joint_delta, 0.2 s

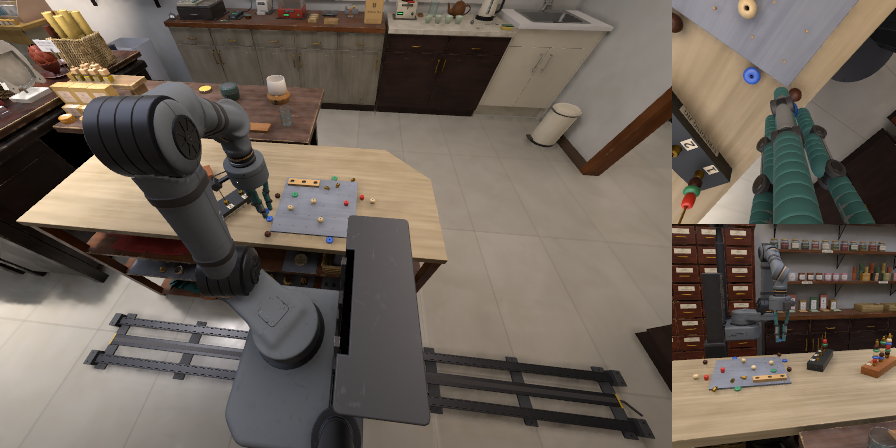R joints 32 50 2 122 -19 66 0, 223 -341 104, -1 -1 -100, -98 17 1, 23. Torso joints 677. Camera -53 96 661, 6 -59 -81, -100 -10 0

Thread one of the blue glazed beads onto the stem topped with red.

R466455523422484566554491
